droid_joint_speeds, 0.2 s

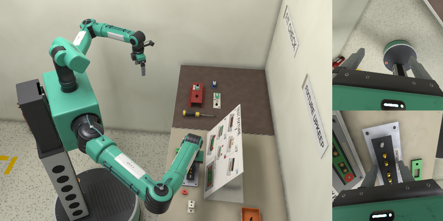R joints 77 67 -91 111 -99 80 -15, 514 -369 42, -1 0 -100, -86 50 1, 53. L joints 96 62 -85 120 98 -98 59, 484 291 228, 0 0 -100, 0 -100 0, 110. Torso joints 622. Base. Camera 41 -1209 1437, 26 65 -71, 92 -39 -2

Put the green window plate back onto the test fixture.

[0.06, 0.02, 0.05, 0.04, 0.06, 0.09, 0.01, 0.52, 0.00, 0.00, 0.00, 0.00, 0.00, 0.00, 0.00, 0.00, 0.001, 0.000, 0.000, 0.00]
